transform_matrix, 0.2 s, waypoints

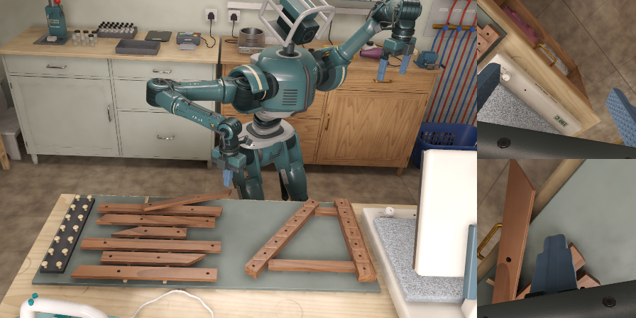R 249 -427 106, 0 0 -100, 94 33 0, 0. L 415 117 451, 0 0 -100, 0 100 0, 110. Base. Camera 1171 -1106 952, -66 52 -55, 59 81 5
right matrix: -0.335 0.942 0.001 0.249 0.942 0.335 -0.002 -0.427 -0.002 0.000 -1.000 0.106; gripper: 0.000
left matrix: -1.000 0.000 0.005 0.415 0.000 1.000 0.000 0.117 -0.005 0.000 -1.000 0.451; gripper: 0.110
base: 0.000 0.000 0.000

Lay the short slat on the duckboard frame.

right matrix: -0.259 0.964 0.053 0.235 0.966 0.260 -0.011 -0.449 -0.024 0.049 -0.999 0.106; gripper: 0.040
left matrix: -1.000 0.000 0.005 0.414 0.000 1.000 0.000 0.117 -0.005 0.000 -1.000 0.451
